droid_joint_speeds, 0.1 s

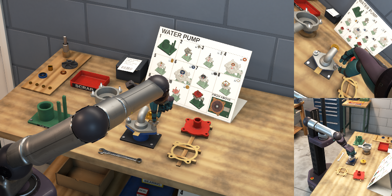R joints 71 51 74 86 -30 47 -25, 585 -153 120, -3 7 -100, 92 40 0, 15, tips 15 32 125, 23 62 125, 6 62 125, -10 41 66, -22 40 59. Torso joints 600. Base. Camera -594 -1039 1187, 65 51 -56, 63 -78 2

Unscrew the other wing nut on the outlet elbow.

[-1.04, -0.94, -1.40, 0.23, -0.20, -0.28, 2.37, 0.85, 0.000, 0.000, 0.000, 0.000, 0.000, 0.000, 0.000, 0.000, 0.000, 0.000, 0.000, 0.000, 0.008, -0.010, 0.012, -0.001, 0.000, 0.000, 0.00]
